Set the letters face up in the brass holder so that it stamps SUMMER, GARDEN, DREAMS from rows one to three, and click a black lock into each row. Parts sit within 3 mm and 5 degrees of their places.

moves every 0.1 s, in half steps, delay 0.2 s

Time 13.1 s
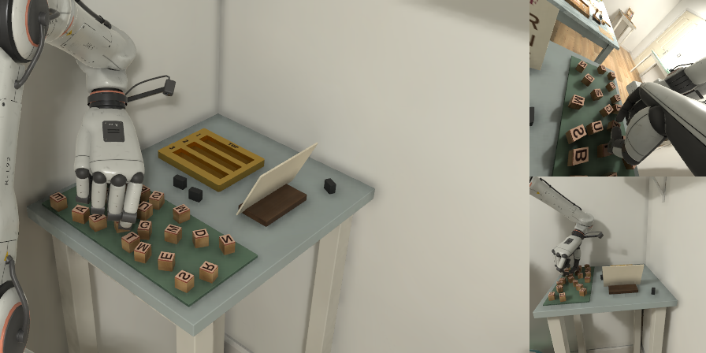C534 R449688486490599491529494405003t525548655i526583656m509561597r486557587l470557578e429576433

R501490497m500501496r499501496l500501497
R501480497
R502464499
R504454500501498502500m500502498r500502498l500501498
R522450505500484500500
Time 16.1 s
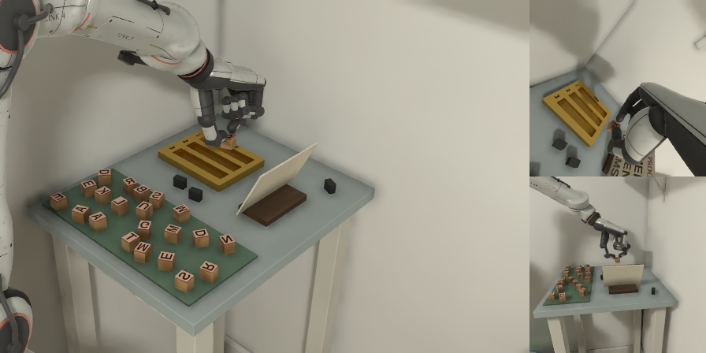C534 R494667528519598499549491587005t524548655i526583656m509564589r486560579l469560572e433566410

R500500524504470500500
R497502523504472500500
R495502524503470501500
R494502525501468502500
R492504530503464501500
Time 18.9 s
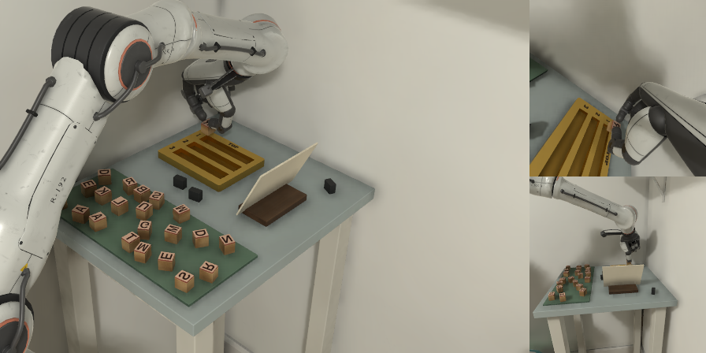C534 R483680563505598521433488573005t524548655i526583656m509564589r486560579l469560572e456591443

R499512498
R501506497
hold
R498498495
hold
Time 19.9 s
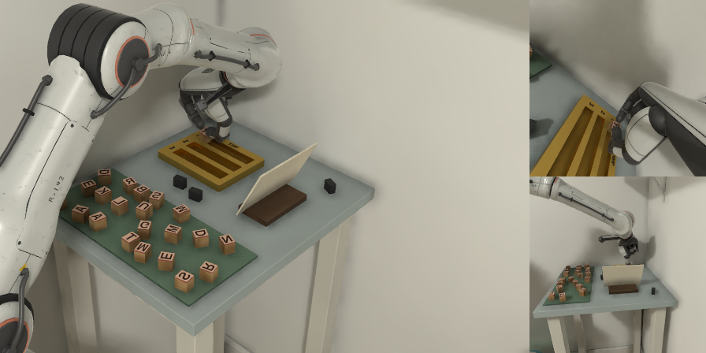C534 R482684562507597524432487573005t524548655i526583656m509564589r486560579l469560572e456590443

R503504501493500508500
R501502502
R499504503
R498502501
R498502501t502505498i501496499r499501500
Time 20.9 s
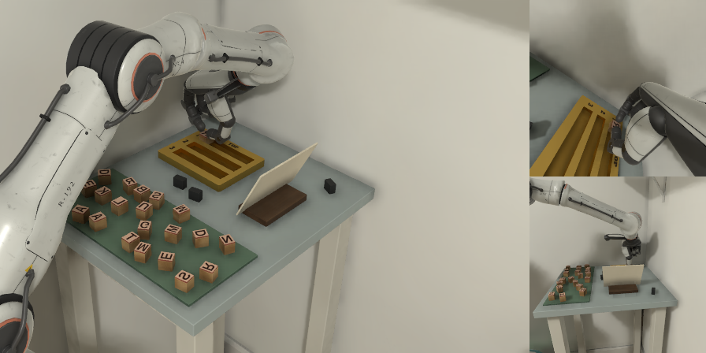C534 R482687564499599516433488573004t525548655i526583657m509564589r485561580l469560572e459597448

Rt500501499i500499499
Rt500499500i500501500
Rt500498500i500501500
Rt500497500i500502500
Rt500499500i500503500m500499506r500500504l501498504
Rm500499508r500499506l500498504
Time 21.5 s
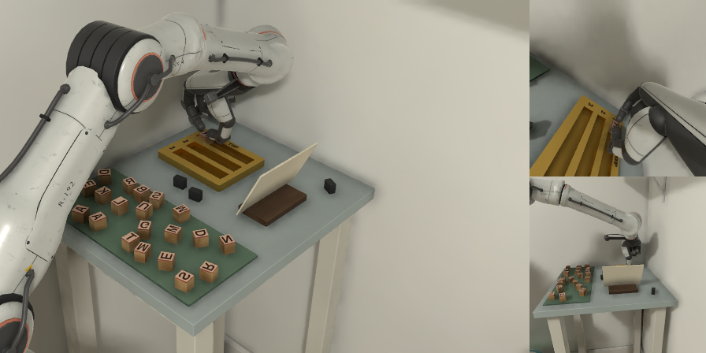C534 R482687564499599516433488573005t525548654i526584657m509564589r485561580l469560572e459597448

Ri499501500m500500508r501495507l501497508
Rm500500508r500498508l500499505
Rm500499507r500501505l500500504
Rm500500503r500501505l501500502
R499496498m500500503l501500502
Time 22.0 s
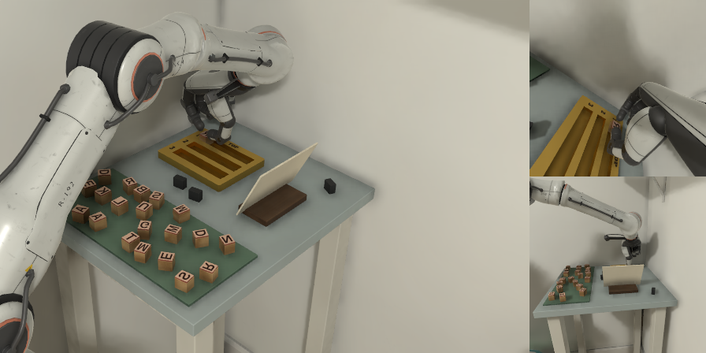C534 R482687564499599516433488573007t525546654i525587657m509563599r486557588l469556579e459597448

R500488500m500500503l501500502
R500478500r500499502l500500502
R503468497501504497500
R507462492501510497500t500499500i500501499l501499501
R520464480499524498500l501499501
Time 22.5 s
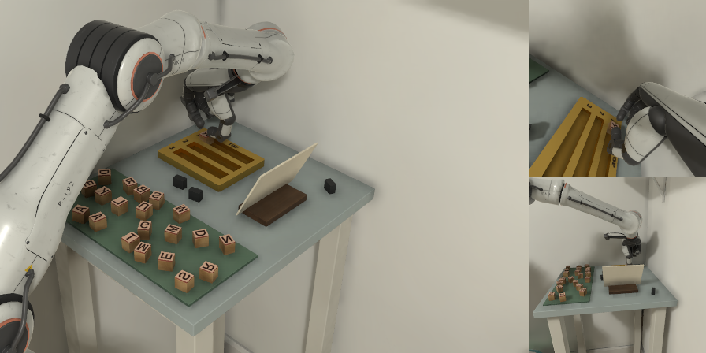C534 R482685564499599516433488573007t525546654i525587657m509562605r486558593l469557583e459597447

R531476466499538498500i500501500
R533482457501548497500
R534486454500554496500
R534488454498556495500
R530490456498556495500
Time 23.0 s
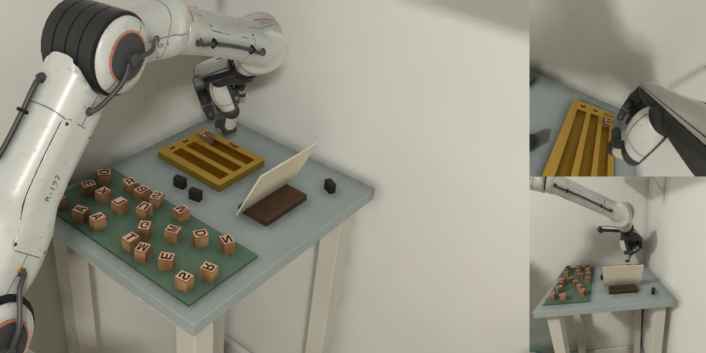C534 R488677558505599515454489588008t525546654i525588657m509562606r486557594l470556584e454585437

R526492460498552495500
R519494465498544495500
R515494469496540495500
R512494473496536495500
R510494478498532496500
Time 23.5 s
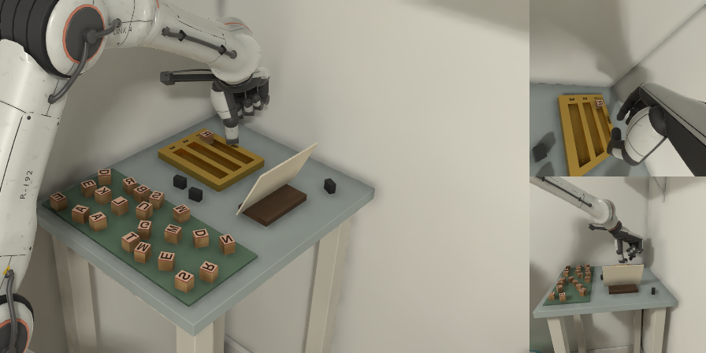C534 R496676546513599509502491600008t525546654i525588657m509562606r486557594l470556584e445574425

R508496479498530496500
R508496479497530497500
R506496480497530497500
R505496478497532497500
R505498476496536495500
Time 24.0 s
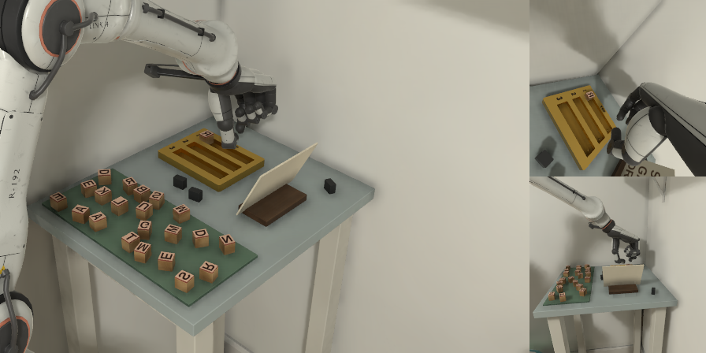C534 R499675540516599502533493594008t525546654i525588657m509562606r486557594l470556584e441571421

R506498473496542495500
R505494472497550497500
R501494469497556497500
R497494469494556496500
R492496468494556496500
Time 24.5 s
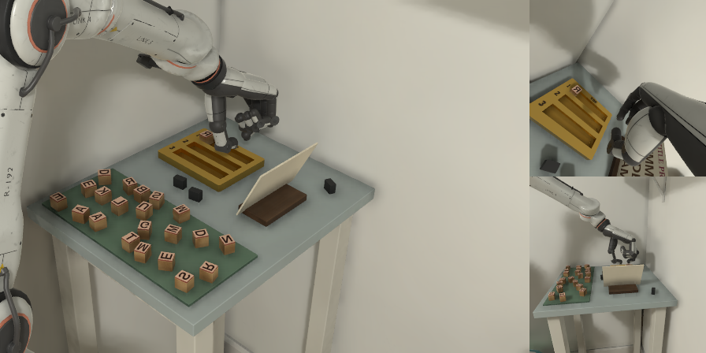C534 R500674533516599494565494576008t525546654i525588657m509562606r486557594l470556584e437570420

R491498469493558499500
R489498470493558499500
R482498471493556499500
R478500470494556501500
R476500471494556501500
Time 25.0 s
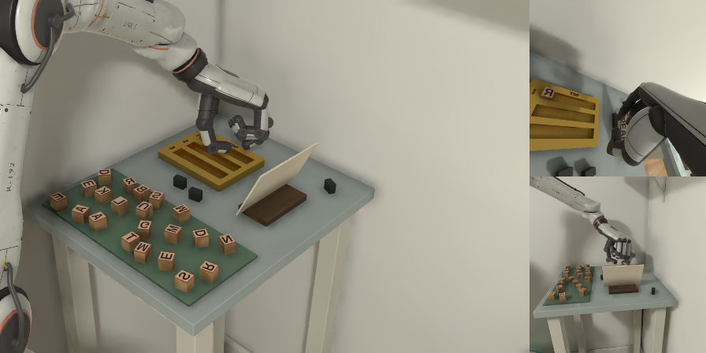C534 R498674524510598484595496532008t525546654i525588657m509562606r486557594l470556584e435573427

R472500473494556501500
R468500473494558501500
R464502474493556503500
R463502475493556503500
R458502475495556502500
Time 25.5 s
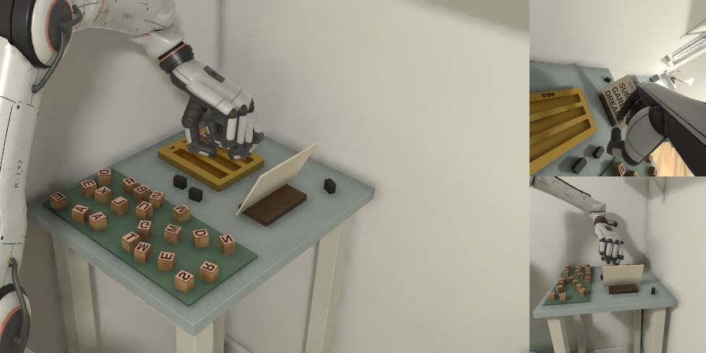C534 R490674516499598479598496479008t525546654i525588657m509562606r486557594l470556584e435579437

R453504477495556504500
R448504477495556504500
R446504478494558505500
R444504477495556504500
R440504479496556506500
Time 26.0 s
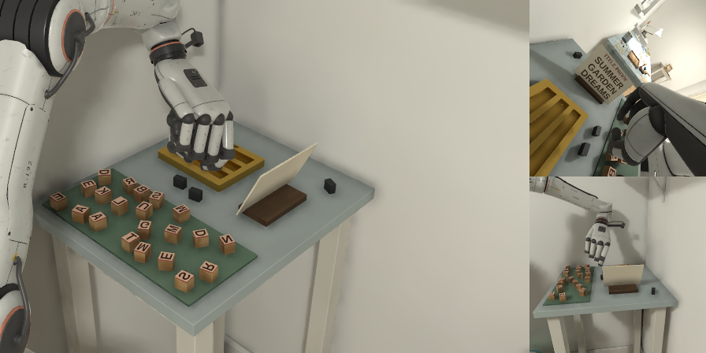C534 R478674511486597480574497433008t525546654i525588657m509562606r486557594l470556584e436585445

R436504479496556506500
R432504480496556506500
R427504480496556506500
R424504482499556507500
R422506483499556507500
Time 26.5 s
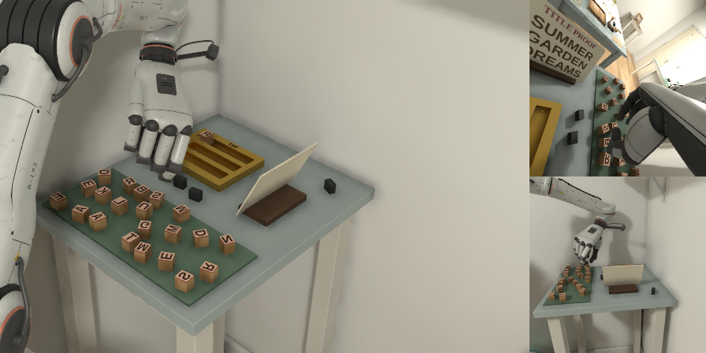C534 R460675506475596489530497405008t525546654i525588657m509562606r486557594l470556584e438588447

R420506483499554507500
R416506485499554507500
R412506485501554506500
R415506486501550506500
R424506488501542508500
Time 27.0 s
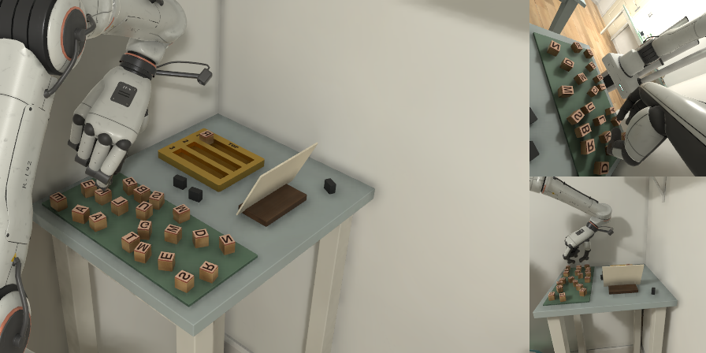C534 R439678503469595503480496402008t525546654i525588657m509562606r486557594l470556584e437582441

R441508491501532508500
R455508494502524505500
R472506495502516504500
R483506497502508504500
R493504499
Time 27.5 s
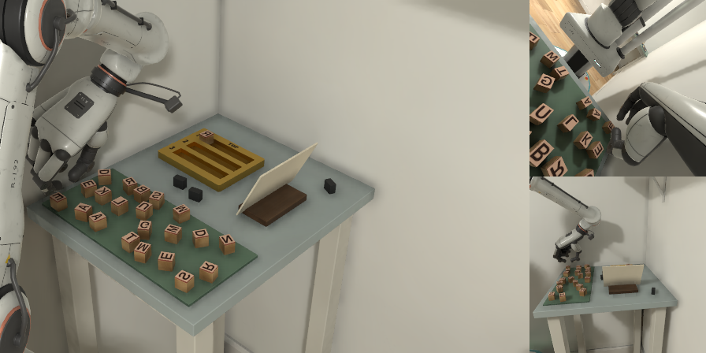C534 R420681502469594514446495416008t525546654i525588657m509562606r486557594l470556584e434576433

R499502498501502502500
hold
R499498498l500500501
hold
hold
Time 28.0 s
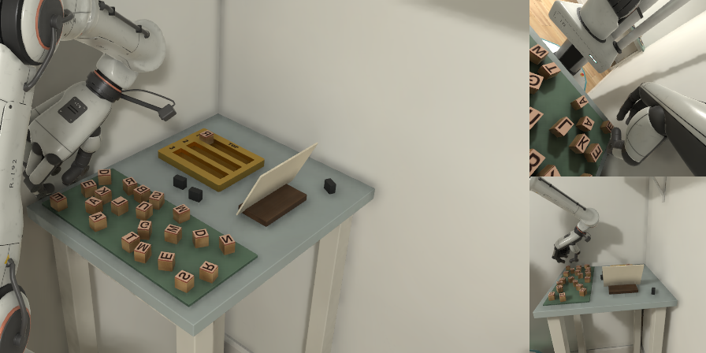C534 R418682502469594516443495418008t525546654i525588657m509562606r486557594l470556584e433576432

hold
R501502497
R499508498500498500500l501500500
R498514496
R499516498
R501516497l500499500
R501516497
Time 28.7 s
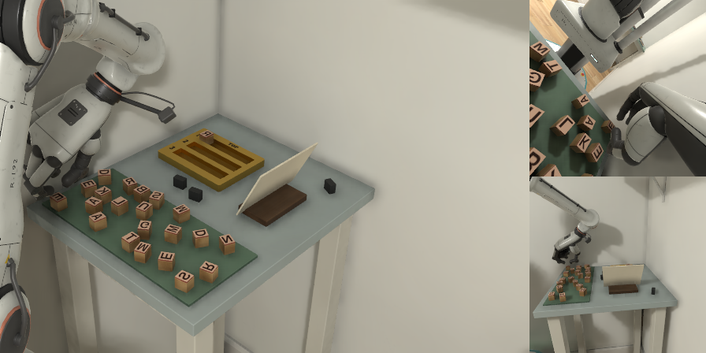C534 R418684502468594516444495418009t525545654i525588657m509562606r486557594l470556585e434576433

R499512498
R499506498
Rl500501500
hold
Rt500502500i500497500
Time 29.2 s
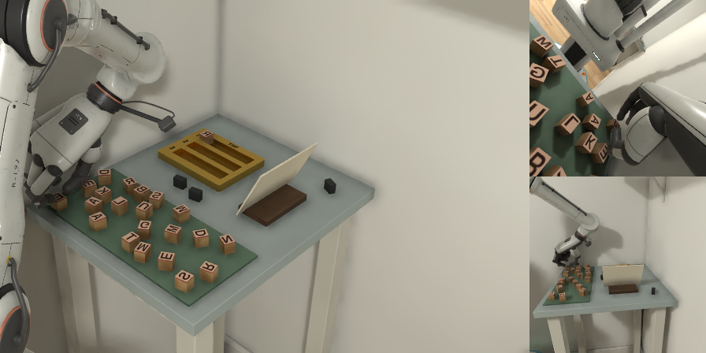C534 R418688502468594515444495418009t525545654i525588657m509562606r486557594l470555585e434577434

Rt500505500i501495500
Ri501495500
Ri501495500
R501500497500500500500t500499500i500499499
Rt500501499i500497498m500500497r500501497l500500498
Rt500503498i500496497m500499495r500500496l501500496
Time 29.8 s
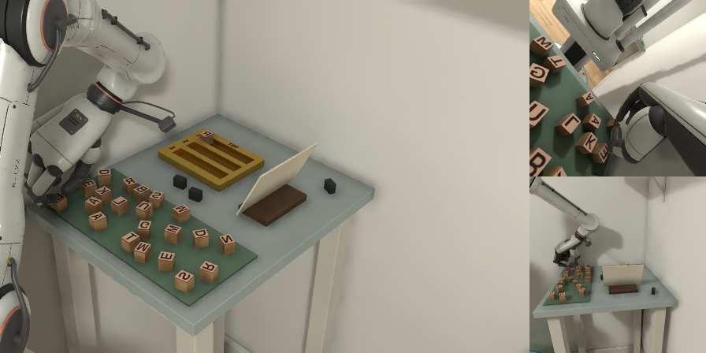C534 R418687502468594516444495418003t524549655i526584657m509562606r486557594l470556585e434577434

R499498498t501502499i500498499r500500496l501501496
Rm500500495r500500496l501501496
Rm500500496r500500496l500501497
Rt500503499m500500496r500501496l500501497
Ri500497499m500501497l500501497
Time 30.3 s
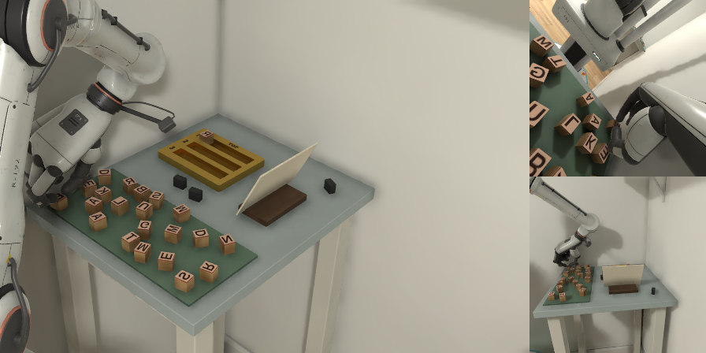C534 R418688502468594515444495418003t524548654i525583656m509561600r486557589l470557580e434577434

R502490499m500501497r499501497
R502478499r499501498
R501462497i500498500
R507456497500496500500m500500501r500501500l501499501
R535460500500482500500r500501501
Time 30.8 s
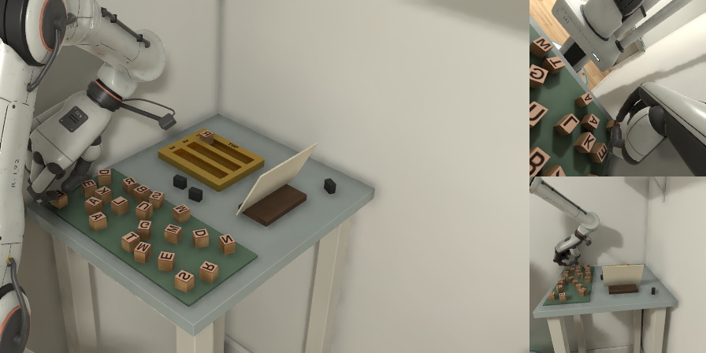C534 R418685502468594516444495418004t524548655i525583656m509562595r486558584l469558576e434577434

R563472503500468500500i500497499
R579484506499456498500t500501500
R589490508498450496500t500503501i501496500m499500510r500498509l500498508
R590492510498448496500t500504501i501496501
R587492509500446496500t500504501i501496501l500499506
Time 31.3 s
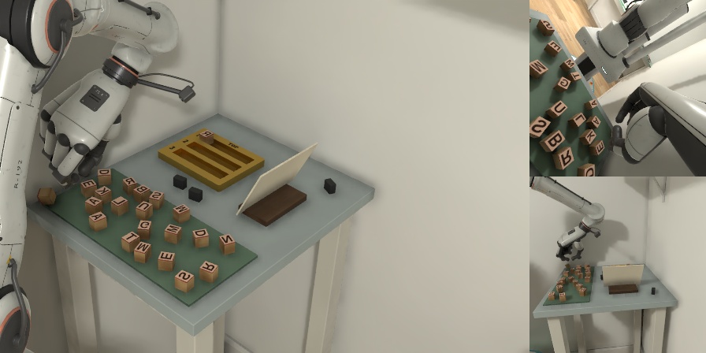C534 R429676502466593509463496407000t525551654i526580656m509562595r486559585l470557577e436578436

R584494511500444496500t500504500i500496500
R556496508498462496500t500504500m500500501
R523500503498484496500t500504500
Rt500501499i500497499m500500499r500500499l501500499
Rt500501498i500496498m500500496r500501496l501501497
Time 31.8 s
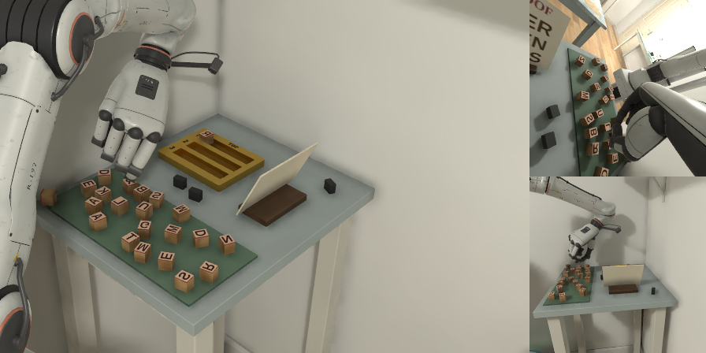C534 R451674504466594494508496400000t525556655i527576657m509562605r486557594l469555585e439586445

R501498497500500500500t500501499i500496499r500500497l501500497
Rt500497504i499504506r500500497
Rt498481517i495529520m500500501r500500499
Rt496452523i493555521m500500502r500500501
Rt497439516i495562511m500500503r500500503l500500502
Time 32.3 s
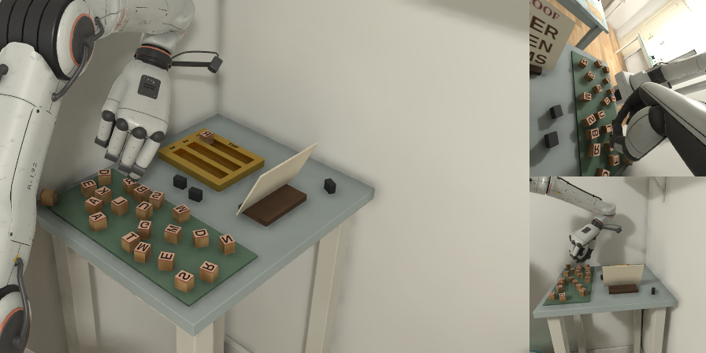C534 R451674504467594493509496401000t524556655i526575659m509562601r486557591l470556582e439586445

Rt499451504i500541500m500500503
Rt501474497l500500502
Rt501489497i502507498
Rt500495499r500500501
Rt500506501i500497501
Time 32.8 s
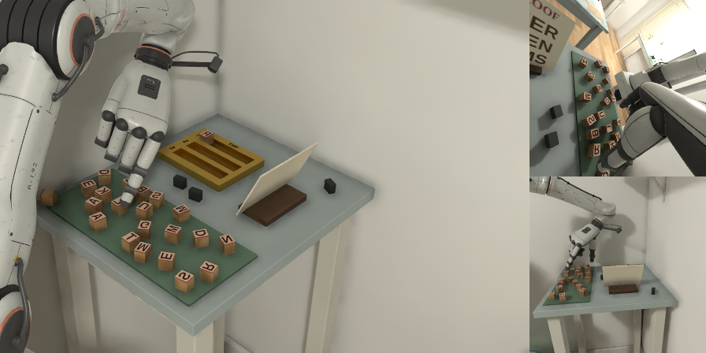C534 R451675504467594493509496401093t521489676i521644678m509562605r486557593l470555584e439586445

R497490497501500502500t500513501i500490501
R490484498501502502500t500514501i500488501
R477482497502506504500t500510501i500489500
R463484497501510508500i500490500
R446492496503514512500t500503498i500489500
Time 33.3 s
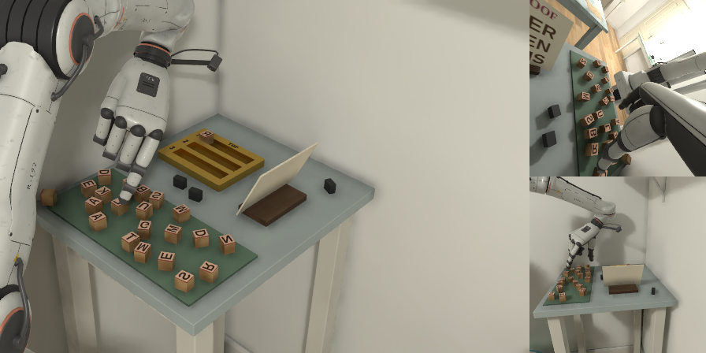C534 R450673504466594494509496400082t522496678i522636679m509562605r486557594l470555584e439586445

R430500494503516516500t500508499i500490500
R415510492506518519500t499510500i499490500
R412518494507522521500t499511500i499489500
R421522494506520519500t500511500i500490500
R434526495507516515500t500510500i500489500
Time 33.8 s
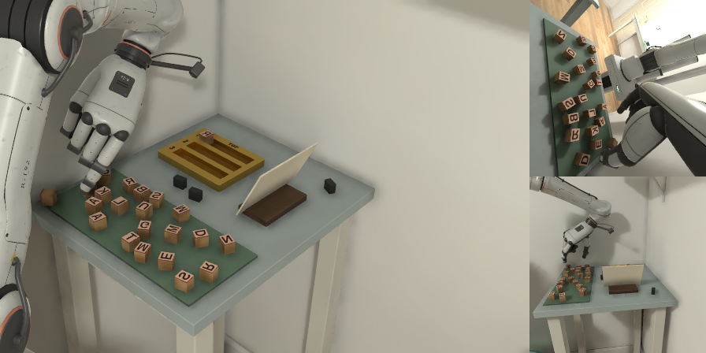C534 R433672504455590502496500400062t522507677i521620678m509562605r486557594l470555584e436582441

R454526495505512511500t500510500i500487500
R472522495504508509500t500510500i500487500
R487516495t500510500i500486500
R494510496t499510500i500493500
R499506498t499510500i500494500
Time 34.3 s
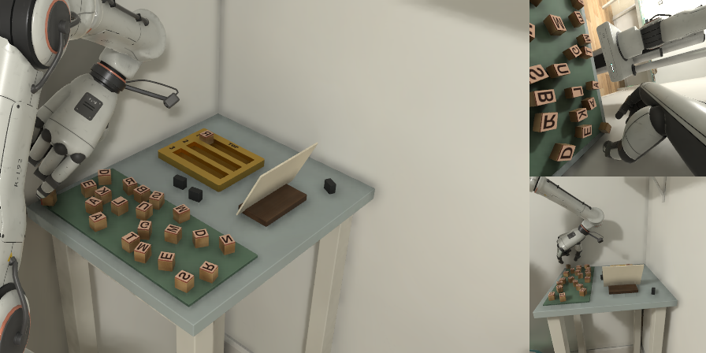C534 R416679504446584512482502402036t522524677i521601679m509562605r486557594l470555584e434579438

Rt499511500
Rt500501499i500494498m500500499r500500499
Rt500501500i500499499m499500500r499500500
Rt500501500
Rt500506500i500498500m500500499r500501499l500500499
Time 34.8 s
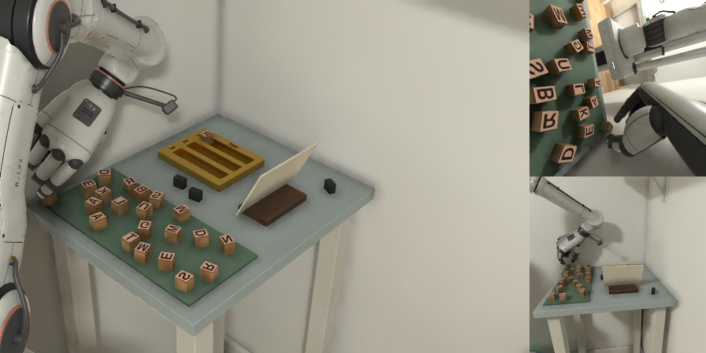C534 R415681504445583513481503402017t521538677i522591678m509562605r486557594l470555584e434580438

Rt501509499i501494499m501500495r500500496l501500496
Rt500502500i499502500m500500501r500500501l501500500
Rm500500502r500500502
Ri499505501
R499498498500502500500t499498500i500503500m499500501l500500501
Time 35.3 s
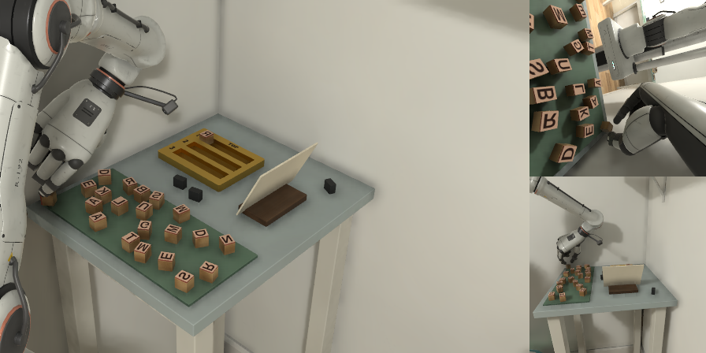C534 R416681504445583513482503402009t522544676i522587677m509562602r486557591l470555582e434580438

R497502497m499500500
R494506496501504502500t500499500i500501500
R493512494
R498514495
R498514496i500501500m499500500
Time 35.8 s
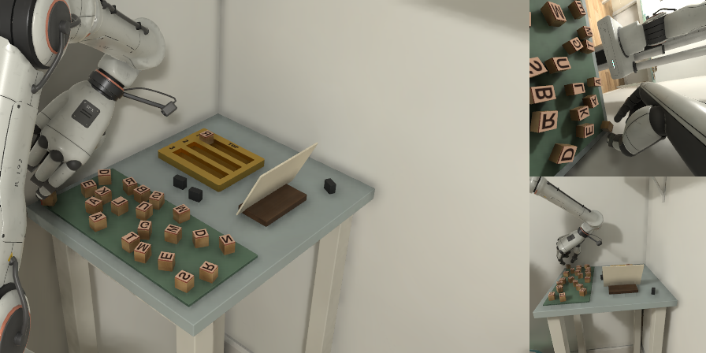C534 R415682504445583514480503402015t521541677i522592678m508562606r486557594l470555585e434580438

R501514497
R501510497i501501500
R501504497
R501500497m499500500
hold
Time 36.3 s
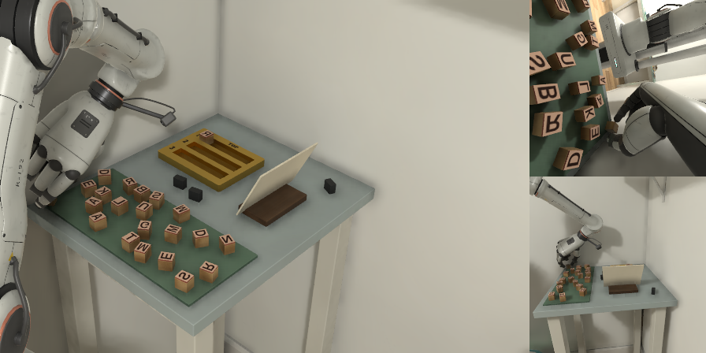C534 R414686504445582514479503402016t521540677i523592678m508562606r486557594l470555585e434581439

Rt500503500i500500501
Rt500505500i500498500
Rt500505500i501497500
Rt500505500i501495500m499500500
Rt500504500
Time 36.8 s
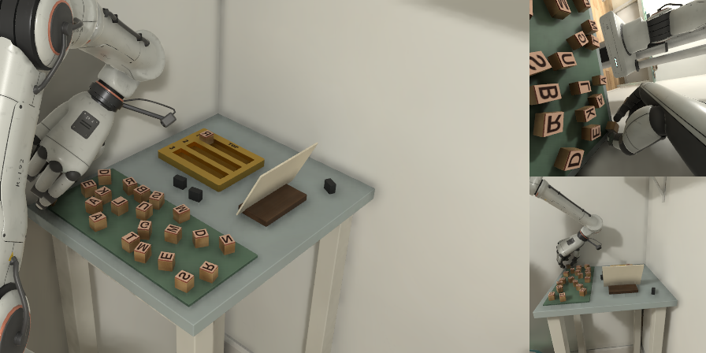C534 R414686504445582514479503402012t521544677i524592678m507562606r486557594l470555585e434581439

Rt500504500i501496500
Rt500504500i501495500m499500500
Rt500499500i500495500
Rt500503499i499497499m501500499r500500499l500500499
Ri498497498m502500496r500500496l501501497
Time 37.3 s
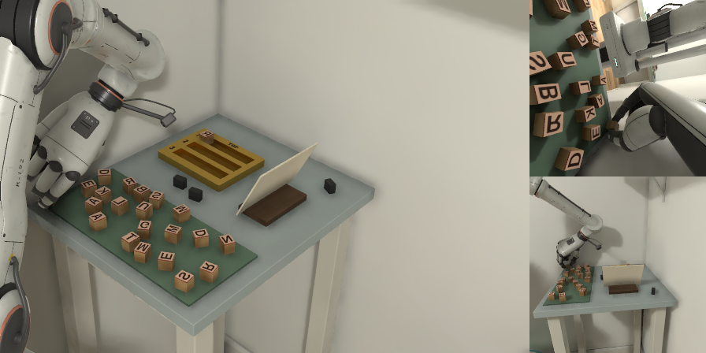C534 R414686504445582514479503402005t521548677i526587679m506562606r486557594l470555585e434581439

Rt501508498i499496498m502499495l501501496
Rt501507499i499496499m501500495r500500496l501501496
Rt500506499m501500496r500501496l500501497
Rm501500496
Ri501495499
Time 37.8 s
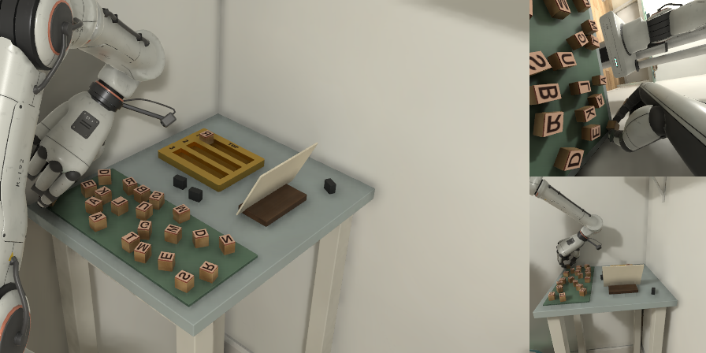C534 R414686504445582514479503402004t521549677i524587678m508562600r486557589l470556580e434581439

Ri499494499r500501498l500500499
R499490498
R499480498
R501464497
R506454495
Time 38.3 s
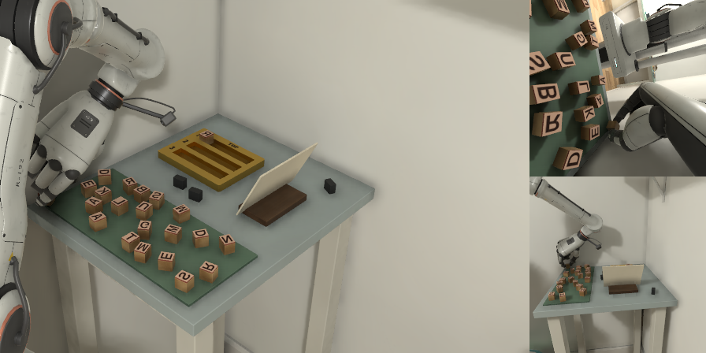C534 R414685504445582514479503402004t521549677i522587679m509562597r486559586l469557578e434580439

R523452483500504500500
R546458471499506503500
R568472456499506503500
R582486448497508503500t499504499i501494498l501500500
R585498444496508502500
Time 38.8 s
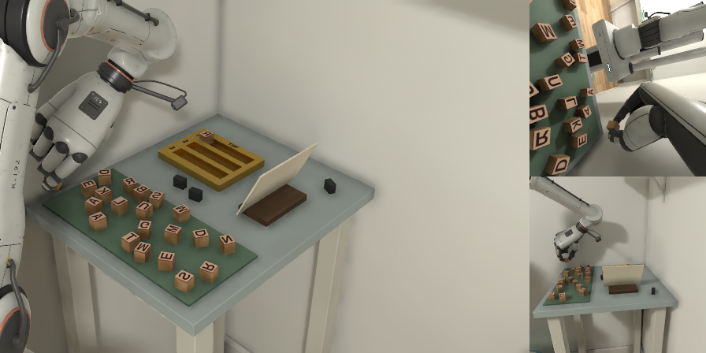C534 R421674500445582516476503403004t521549677i522587679m509562597r486559586l469557578e435576433

R586508444496508502500
R575514448498508501500
R563520459498506501500
R545522469497504499500
R530522480
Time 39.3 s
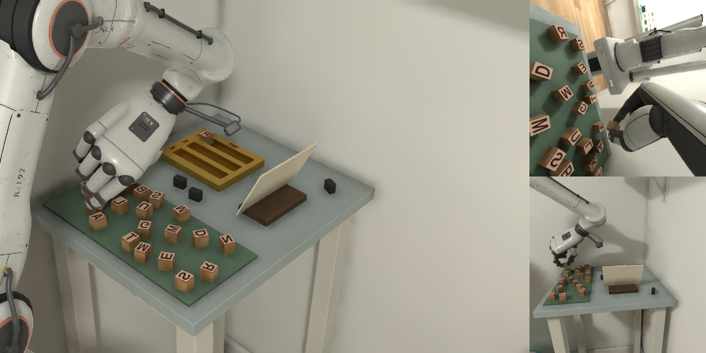C534 R443675486445581520468502405004t520549677i522586678m509562597r486559586l470557578e442573425

R515518489
R505512496
R501504497
R499500498500502500500
hold
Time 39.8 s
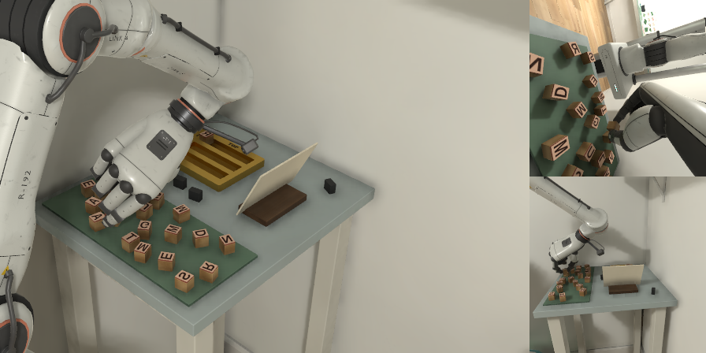C534 R448680482445581520467500406004t520549677i522586678m509562597r486559586l470557578e446574425

R499498498500500500500
hold
hold
hold
R499506498
R500512500
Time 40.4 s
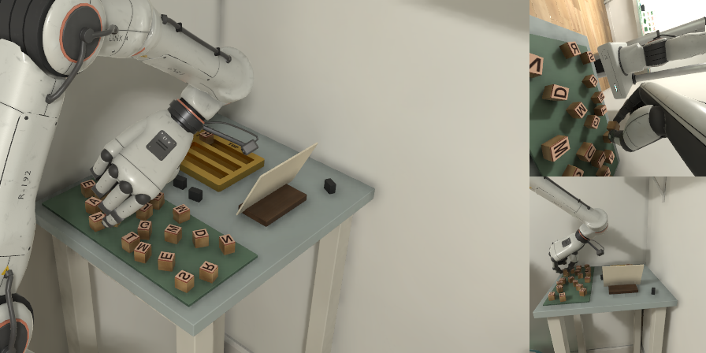C534 R448680482445581520466500406004t520549677i522586678m509562597r486559586l470557578e446574425

R500516500
R501518497
R501518497
R501514497
R499508498
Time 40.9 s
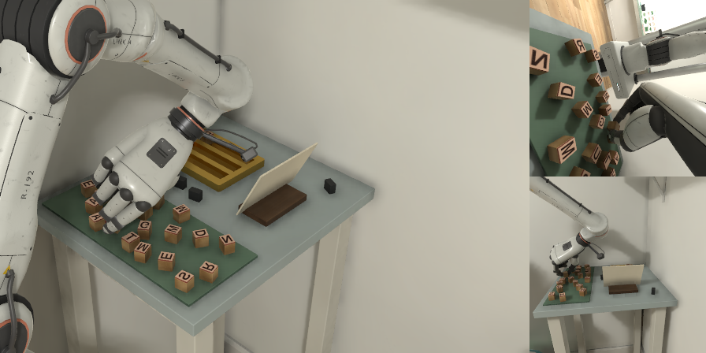C534 R448684482445581520466500406004t520549677i522586678m509562597r486559586l470557578e447575426

R499504498
hold
hold
hold
Rt500502499i500498499
Rt500499500i500499500
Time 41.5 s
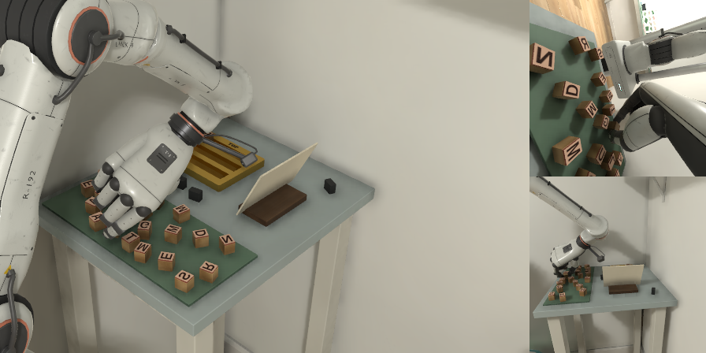C534 R448686483445581520466500406004t520549677i522586678m509562597r486559586l470557578e447576427

Ri500501500
Rt500499500i500502500
Rt500498500i499503500
Rt500497500i499503500
Rt500496500m500500501r500500501l500500501
